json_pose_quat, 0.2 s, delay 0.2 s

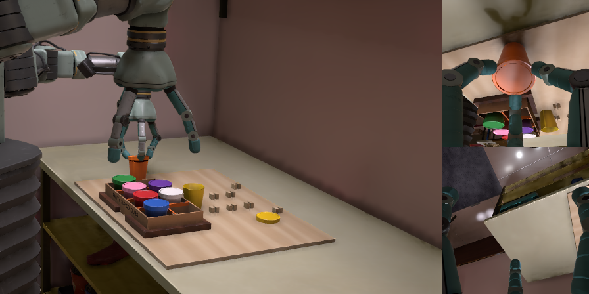R 449 57 311, 0 0 -100, 0 100 0, 142, tips 0 -82 147, 71 41 147, -71 41 147. L 42 733 78, 13 -17 -98, 39 92 -10, 49, tips 0 31 145, 30 -17 146, -28 -16 146. Base. Camera 1019 -914 598, -40 88 -25, 91 42 6
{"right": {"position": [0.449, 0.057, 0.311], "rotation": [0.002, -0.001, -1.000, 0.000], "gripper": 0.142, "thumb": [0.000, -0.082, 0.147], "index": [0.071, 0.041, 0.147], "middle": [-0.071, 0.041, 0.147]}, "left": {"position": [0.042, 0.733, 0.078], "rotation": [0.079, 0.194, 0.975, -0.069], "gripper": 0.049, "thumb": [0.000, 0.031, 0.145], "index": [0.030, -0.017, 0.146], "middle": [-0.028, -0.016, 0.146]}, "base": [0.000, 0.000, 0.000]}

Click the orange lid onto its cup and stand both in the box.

{"left": {"position": [0.045, 0.729, 0.074], "rotation": [0.045, 0.195, 0.979, -0.037], "gripper": 0.034, "thumb": [0.000, 0.006, 0.135], "index": [-0.005, 0.001, 0.127], "middle": [0.006, 0.001, 0.127]}}
